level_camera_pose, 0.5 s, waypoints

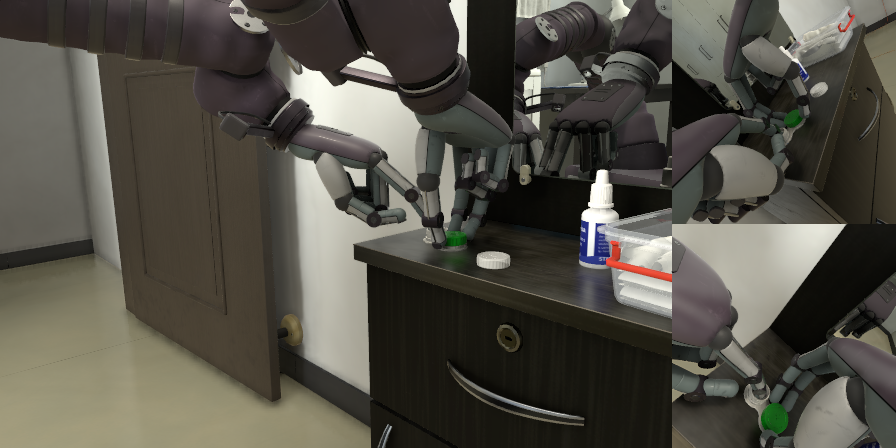R 113 148 622, -1 100 3, 67 -2 74, 27, tips 16 23 139, 24 65 141, 6 65 140, -9 37 58, -23 36 52. L 30 175 683, 22 97 -4, -96 22 17, 0, tips 35 -88 105, 30 -124 137, 5 -31 67, -9 -29 61, -21 -31 56. Camera 789, -1 21 98, 100 4 0
R528537406499600503567498574027t500500500i500500500m500500500r500500500l500500500 L507544421522597496404522517000t500500500i500500500m500500500r500500500l500500500

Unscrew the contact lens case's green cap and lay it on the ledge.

R528537406501600502594499535031t500498500i500501500m500501500r500499500 L506549421519598496403519517000i499513505m500500501
